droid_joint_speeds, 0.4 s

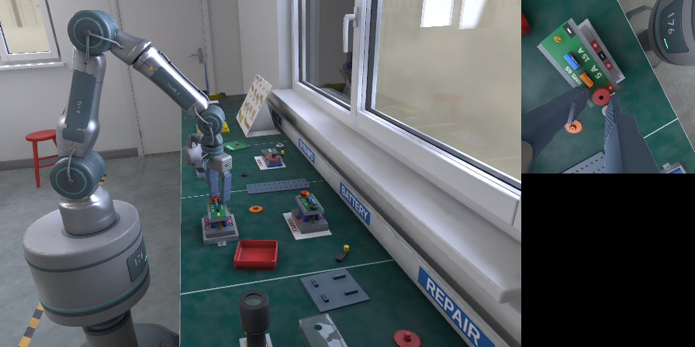R joints -7 13 126 5 45 -48, 419 66 94, -6 5 -100, -79 61 8, 31. Torso joints 64. Base. Camera 647 -1026 629, -7 92 -39, 100 5 -5

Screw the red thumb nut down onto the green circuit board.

[-0.03, -0.01, 0.02, -0.10, 0.04, -0.98, 0.56, 0.000, 0.000, 0.000, 0.000]
